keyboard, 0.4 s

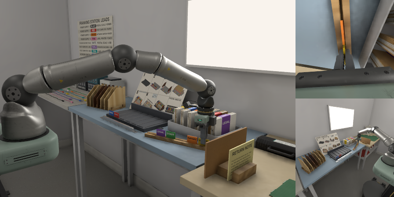R 236 402 1011, 0 100 0, 55 0 83, 3. Base. Camera 1238, 0 21 98, 100 0 0

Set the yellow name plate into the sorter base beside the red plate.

> a1 r18 x3
